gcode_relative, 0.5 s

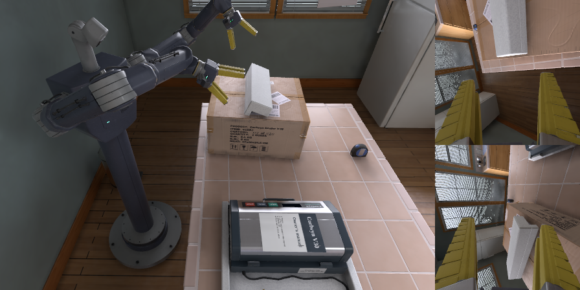R 601 200 424, 80 37 -47, -43 -18 -88, 110. L 428 665 415, 60 1 -80, -75 -32 -57, 110. Camera 990 -657 981, -36 64 -68, 88 48 0

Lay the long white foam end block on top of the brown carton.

M2
